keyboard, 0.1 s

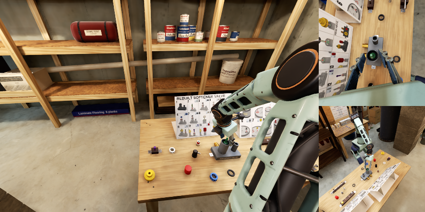R 381 555 491, 41 89 20, 43 0 -91, 50. Base. Camera 696, 0 56 83, 100 0 0

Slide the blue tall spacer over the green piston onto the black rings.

> a1 r12 s2
